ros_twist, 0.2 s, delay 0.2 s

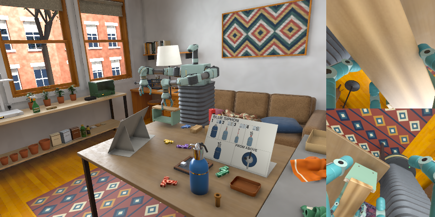R 420 -391 298, 2 1 -100, -100 5 -2, 100, tips 0 -58 147, 51 29 146, -51 29 146. L 419 -122 177, -1 0 -100, 100 -4 -1, 82, tips 0 71 145, 25 -29 145, -26 -29 145. Base. Camera 2078 1041 705, -78 -57 -26, -57 82 -7

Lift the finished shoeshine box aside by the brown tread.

right_twist: {linear: {x: 0.000, y: 0.000, z: 0.000}, angular: {x: 0.00, y: 0.00, z: 0.00}}
right_gripper: {position: 0.101}
right_thumb: {thumb_x: 0.000, thumb_y: 0.000, thumb_z: 0.000}
right_index: {index_x: 0.000, index_y: 0.000, index_z: 0.000}
right_middle: {middle_x: 0.000, middle_y: 0.000, middle_z: 0.000}
left_twist: {linear: {x: 0.064, y: 0.077, z: 0.003}, angular: {x: 0.00, y: -0.01, z: -0.02}}
left_gripper: {position: 0.068}
left_thumb: {thumb_x: 0.000, thumb_y: 0.000, thumb_z: 0.000}
left_index: {index_x: 0.000, index_y: 0.000, index_z: 0.000}
left_middle: {middle_x: -0.005, middle_y: 0.006, middle_z: 0.000}
cmd_vel: {linear: {x: 0.000, y: 0.000}, angular: {z: 0.00}}
